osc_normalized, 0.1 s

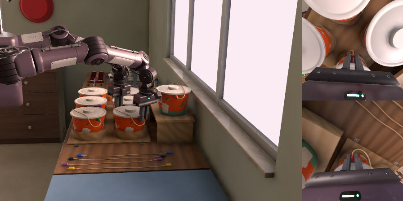R 652 -135 121, -3 12 -99, -98 -20 0, 12. L 614 58 122, -1 9 -100, 98 19 0, 12. Base. Camera -90 -1449 644, 49 83 -28, 86 -51 2

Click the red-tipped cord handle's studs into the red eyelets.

[0.004, -0.035, 0.000, -0.015, -0.008, -0.012, 0.86, 0.005, 0.033, -0.003, 0.013, 0.006, 0.021, 0.86, 0.000, 0.000, 0.000]
